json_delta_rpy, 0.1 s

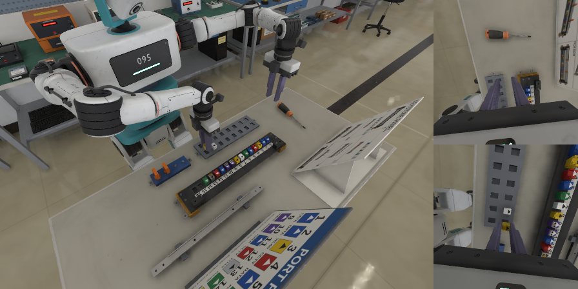R 341 71 60, 0 0 -100, 99 -12 0, 21. L 421 392 182, 0 0 -100, 99 -12 0, 32. Base. Camera 750 -260 679, -47 45 -76, 70 71 -1

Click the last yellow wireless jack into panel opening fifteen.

{"right": {"position": {"x": 5.2, "y": -6.6, "z": 9.5}, "grip": 0.00}}
